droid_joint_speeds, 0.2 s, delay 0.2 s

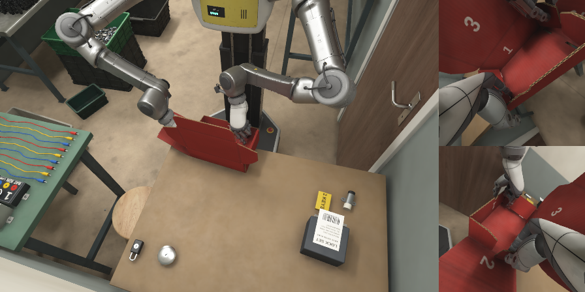R joints 67 52 -100 117 59 -24 7, 506 -68 901, -2 1 -100, 14 99 1, 0, tips 17 42 133, 19 55 135, 7 49 68, -11 47 60. L joints 61 39 -103 134 34 -104 109, 408 135 902, -24 35 -90, -97 -6 24, 28, tips 15 -29 135, 18 -99 138, 7 -47 81, -11 -43 71. Torso joints 841. Base. Camera 1036 279 1808, -49 -21 -84, -28 96 -7

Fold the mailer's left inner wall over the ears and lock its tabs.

[0.00, 0.00, 0.00, 0.00, 0.00, 0.00, 0.00, 1.00, 0.000, 0.000, 0.000, 0.000, 0.000, 0.000, 0.000, 0.000, 0.000, 0.000, 0.000, 0.000, -0.04, -0.01, -0.04, -0.05, -0.06, 0.03, 0.00, 0.73, 0.000, 0.000, 0.000, 0.000, 0.000, 0.000, 0.000, 0.000, 0.000, 0.000, 0.000, 0.000, 0.000, 0.000, 0.000, 0.00]
